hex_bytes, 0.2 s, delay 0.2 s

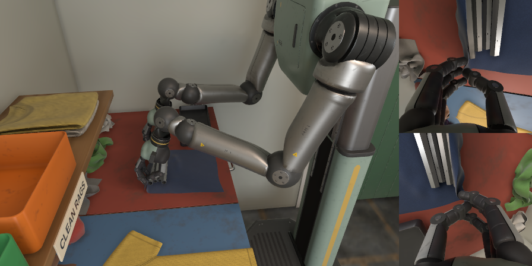R -198 646 947, -34 94 -2, -94 -34 -6, 0, tips 0 3 139, 23 -3 142, 0 17 149, -23 -7 140. L -190 655 750, -35 94 -3, 93 34 -16, 0, tips 0 3 142, 23 -6 145, 0 -12 147, -23 -2 143. Base. Camera 1511, -1 54 84, 100 3 0

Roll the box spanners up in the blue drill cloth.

7FD7F57F27F18087F5FFF8008008008007F47FE80080080080080080080380F7F48178047FBFED800800800800800800800800800800800800800800800
